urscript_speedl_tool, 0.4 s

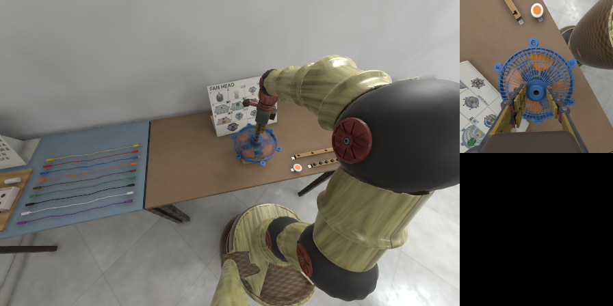R 139 594 466, -1 100 1, -33 0 -94, 47. Base. Camera 792, 0 86 51, 100 0 0

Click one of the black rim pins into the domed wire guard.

speedl(in_tool([0.166, -0.022, -0.039, 0.01, 0.02, -0.22]), a=5)
rq_move(195)
set_base([0.000, 0.000, 0.000])
